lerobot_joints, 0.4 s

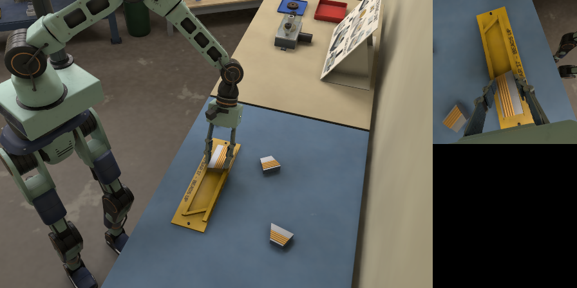R joints -57 57 -24 84 -3 50 111, 503 275 902, 15 -37 -92, -92 -39 0, 49. Torso joints 436. Camera 1077 -382 1852, -47 53 -71, 74 67 1
{"j1.pos": -57.1, "j2.pos": 56.9, "j3.pos": -24.1, "j4.pos": 83.7, "j5.pos": -2.8, "j6.pos": 50.0, "j7.pos": 111.1, "grip.pos": 36, "t1.pos": 436.3}

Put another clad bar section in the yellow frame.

{"j1.pos": -57.1, "j2.pos": 56.9, "j3.pos": -24.1, "j4.pos": 83.6, "j5.pos": -2.8, "j6.pos": 50.0, "j7.pos": 111.1, "grip.pos": 44, "t1.pos": 436.4}
